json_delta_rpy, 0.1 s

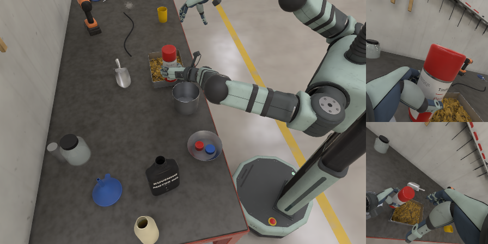R 628 23 383, 0 -1 -100, 94 33 -1, 81, tips 13 -10 103, 17 87 105, 3 89 105, -10 90 102. L 703 96 167, 74 -56 -36, -60 -80 0, 60, tips 12 -6 105, 17 -78 107, 3 -77 105, -11 -77 102. Camera 161 775 910, 34 -48 -81, -83 -56 -1

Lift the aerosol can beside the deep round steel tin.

{"left": {"position": {"x": -13.7, "y": -14.3, "z": 6.0}, "rotation": {"roll": -0.2, "pitch": 0.4, "yaw": -0.6}, "grip": 0.56}}
